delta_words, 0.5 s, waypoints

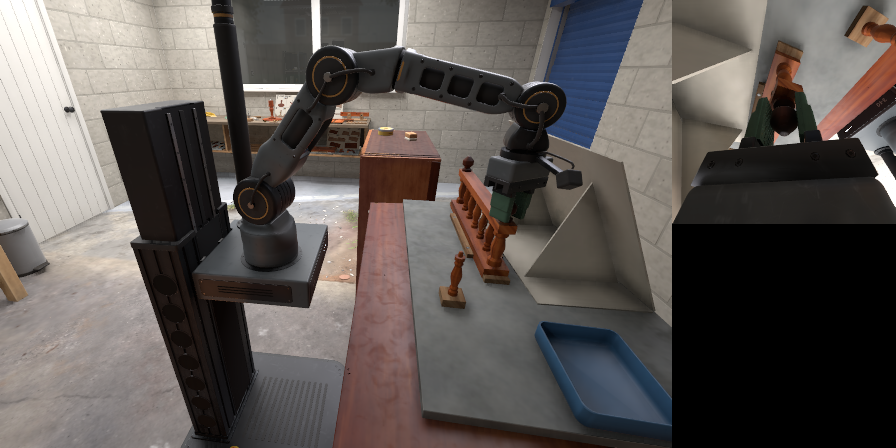R 325 238 533, 1 100 -1, -93 0 -38, 28. Base. Camera 398, 0 44 90, 100 0 0

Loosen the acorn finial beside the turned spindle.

R away 2 cw 1 open 15 B500500500
